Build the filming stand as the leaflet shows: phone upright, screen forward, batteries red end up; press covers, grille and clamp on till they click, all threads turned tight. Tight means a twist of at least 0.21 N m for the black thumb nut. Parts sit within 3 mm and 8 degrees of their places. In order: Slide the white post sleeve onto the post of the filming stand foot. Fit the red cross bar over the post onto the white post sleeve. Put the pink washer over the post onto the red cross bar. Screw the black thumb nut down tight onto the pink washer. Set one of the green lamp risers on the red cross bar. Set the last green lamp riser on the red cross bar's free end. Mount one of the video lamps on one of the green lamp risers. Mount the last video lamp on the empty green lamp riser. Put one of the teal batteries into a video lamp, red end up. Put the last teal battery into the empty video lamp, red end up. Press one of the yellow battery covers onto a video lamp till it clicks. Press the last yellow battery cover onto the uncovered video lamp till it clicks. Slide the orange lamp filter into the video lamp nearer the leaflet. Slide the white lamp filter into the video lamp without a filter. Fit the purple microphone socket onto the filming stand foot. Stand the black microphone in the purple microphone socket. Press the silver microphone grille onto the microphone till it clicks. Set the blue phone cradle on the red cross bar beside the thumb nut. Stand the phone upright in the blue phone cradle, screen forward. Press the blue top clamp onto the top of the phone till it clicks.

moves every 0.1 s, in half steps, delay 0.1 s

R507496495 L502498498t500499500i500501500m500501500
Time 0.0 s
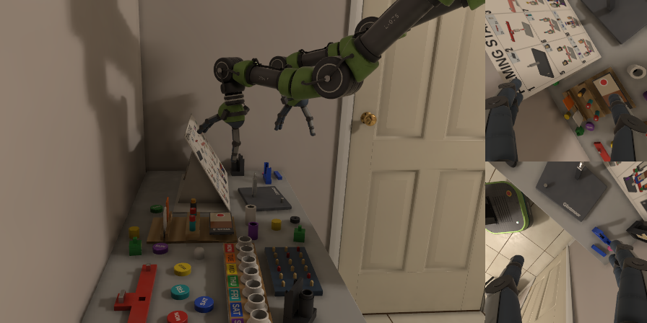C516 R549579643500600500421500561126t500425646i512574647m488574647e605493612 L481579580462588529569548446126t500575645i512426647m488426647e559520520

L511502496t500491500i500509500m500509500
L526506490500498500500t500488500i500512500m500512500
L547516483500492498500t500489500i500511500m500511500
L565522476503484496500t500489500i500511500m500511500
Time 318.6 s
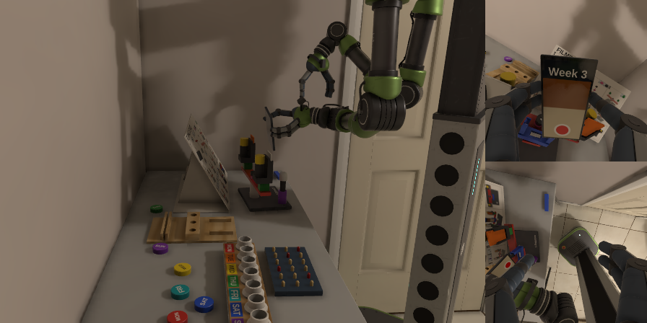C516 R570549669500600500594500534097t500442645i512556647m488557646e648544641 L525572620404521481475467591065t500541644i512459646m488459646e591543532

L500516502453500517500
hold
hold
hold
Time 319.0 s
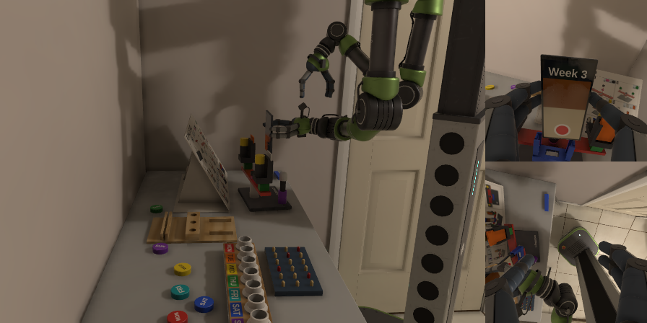C516 R570549669500600500594500534097t500442645i512556647m488557646e648544641 L524574621403505477477490597065t500541644i512459646m488459646e590544536

hold
L502508498489500502500
L502516498479500507500
L502514498479500507500
hold
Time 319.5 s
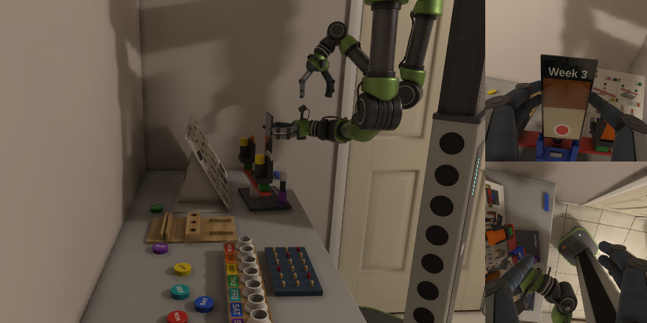C516 R570549669500600500594500534097t500442645i512556647m488557646e648544641 L524576621403501477477497597065t500541644i512459646m488459646e590544536

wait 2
L500498498
L500502498500502500500
L498504498500504500500
L498506498500506500500
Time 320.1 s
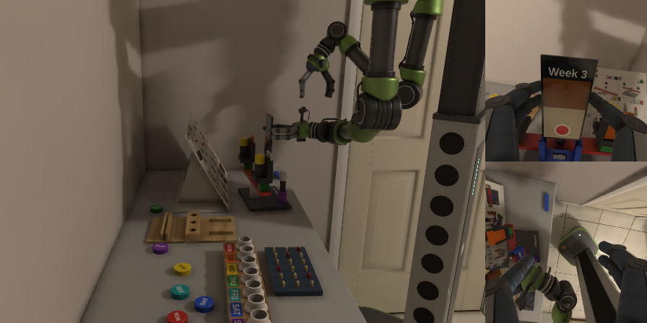C516 R570549669500600500594500534097t500442645i512556647m488557646e648544641 L524577621403500477477500597065t500541644i512459646m488459646e590544537

L498508498
L498508498500504498500
L500510498
L500510498
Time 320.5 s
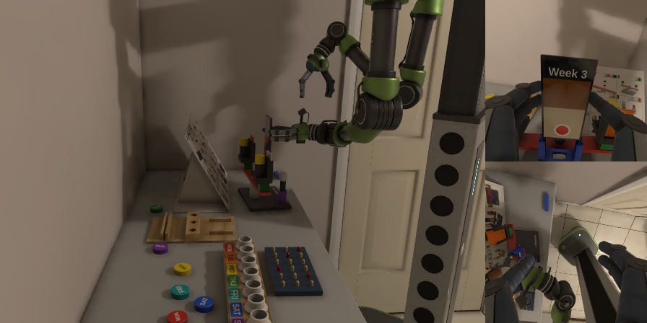C516 R570549669500600500594500534097t500442645i512556647m488557646e648544641 L524578621402500480480500598065t500541644i512459646m488459646e590544536

L502512498
L502512500
L502512498
L502512498
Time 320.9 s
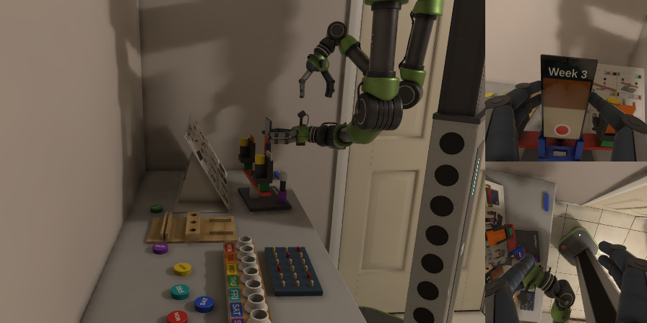C516 R570549669500600500594500534097t500442645i512556647m488557646e648544641 L524580621402501481481500598065t500541644i512459646m488459646e590544536

L500512498
L502510498
L502512498
L502510498
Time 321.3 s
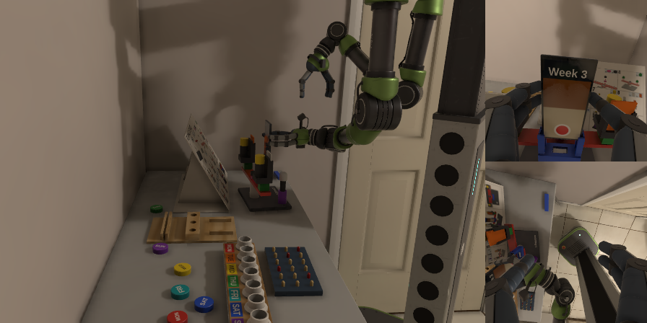C516 R570549669500600500594500534097t500442645i512556647m488557646e648544641 L524583621402501481481500598065t500541644i512459646m488459646e590544537

L500512500
L500512500
L502512498
L502510498
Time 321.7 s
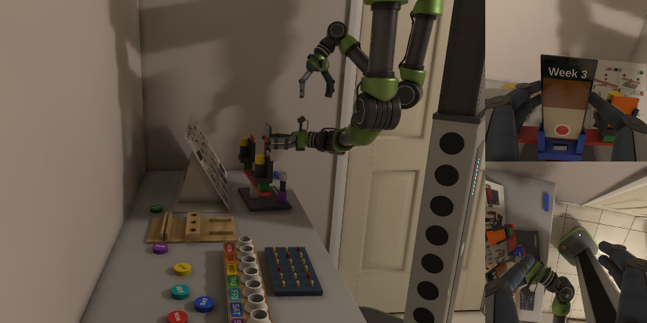C516 R570549669500600500594500534097t500442645i512556647m488557646e648544641 L524585621402501481481500598065t500541644i512459646m488459646e590544539

L502512498
L502512498
L502512498
L502512498
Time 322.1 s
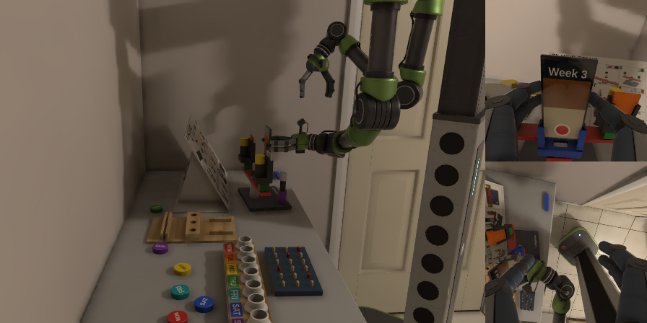C516 R570549669500600500594500534097t500442645i512556647m488557646e648544641 L524587621402501481481500598065t500541644i512459646m488459646e590544540

L500512498
L500510498
L500512498
L502512500
